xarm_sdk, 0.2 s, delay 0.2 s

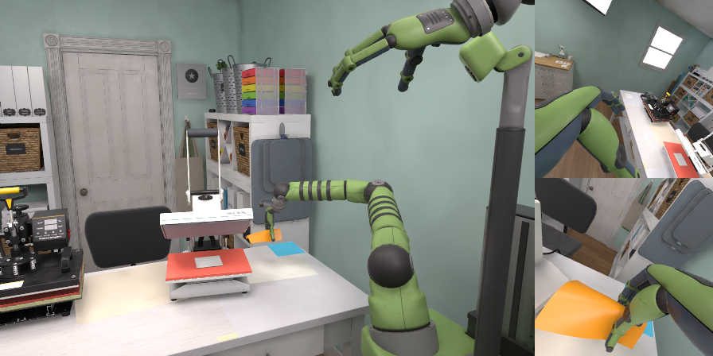R 107 -943 123, 0 -6 -100, -15 -99 6, 38, tips 17 -3 144, 23 52 144, 7 48 146. L 350 21 714, 3 -77 -64, -100 -4 0, 118, tips 15 27 141, 23 -110 144, 6 -110 144. Camera 758 545 681, -38 -90 -18, -92 39 0
right.set_servo_cartesian([107.3, -943.4, 123.1, 176.8, -0.3, -8.5])
right.set_gripper_position(272)
right.move_thumb(17.1, -2.8, 144.5)
right.move_index(23.1, 52.3, 144.4)
right.move_middle(6.6, 47.7, 146.3)
left.set_servo_cartesian([349.7, 21.5, 713.6, -179.9, -50.3, -87.7])
left.set_gripper_position(850)
left.move_thumb(15.1, 27.5, 140.9)
left.move_index(23.2, -110.2, 143.8)
left.move_middle(6.1, -110.3, 143.7)

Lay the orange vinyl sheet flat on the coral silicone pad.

right.set_servo_cartesian([122.3, -854.2, 166.1, 174.7, 0.0, -15.2])
right.set_gripper_position(257)
right.move_thumb(16.9, -1.8, 144.6)
right.move_index(22.9, 51.0, 143.2)
right.move_middle(6.7, 47.7, 146.1)
left.set_servo_cartesian([349.9, 21.2, 713.6, -179.9, -50.3, -87.7])
